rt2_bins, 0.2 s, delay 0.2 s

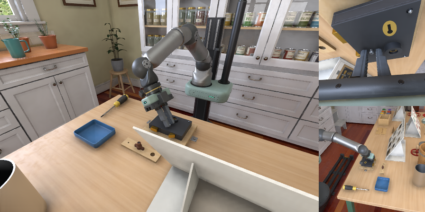R 736 85 57, 12 57 -81, -98 21 0, 15. Base. Camera 1128 287 397, -73 -45 -52, -52 85 -1

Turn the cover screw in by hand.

0 128 128 127 85 136 127 221 128 128 128
